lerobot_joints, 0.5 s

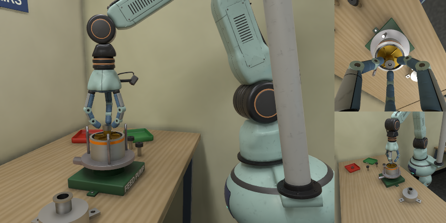R joints -22 5 108 -5 58 -84, 379 150 176, 0 0 -100, -31 95 0, 35, tips 0 -25 146, 23 13 146, -22 13 147. Torso joints 165. Base. Camera 26 799 356, 25 -95 -20, -97 -26 0
{"j1.pos": -22.0, "j2.pos": 4.6, "j3.pos": 107.9, "j4.pos": -4.9, "j5.pos": 57.6, "j6.pos": -84.0, "grip.pos": 25, "thumb_x.pos": 0.0, "thumb_y.pos": -24.9, "thumb_z.pos": 146.3, "index_x.pos": 22.6, "index_y.pos": 12.9, "index_z.pos": 146.4, "middle_x.pos": -22.0, "middle_y.pos": 12.8, "middle_z.pos": 146.7, "t1.pos": 164.9, "forward.pos": 0.0, "left.pos": 0.0, "turn_left.pos": 0.0}

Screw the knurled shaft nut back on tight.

{"j1.pos": -22.2, "j2.pos": 4.6, "j3.pos": 108.0, "j4.pos": -5.2, "j5.pos": 57.4, "j6.pos": -147.4, "grip.pos": 24, "thumb_x.pos": 0.0, "thumb_y.pos": -25.3, "thumb_z.pos": 146.3, "index_x.pos": 22.2, "index_y.pos": 12.8, "index_z.pos": 146.3, "middle_x.pos": -21.5, "middle_y.pos": 13.5, "middle_z.pos": 146.7, "t1.pos": 164.9, "forward.pos": 0.1, "left.pos": 0.1, "turn_left.pos": 0.0}
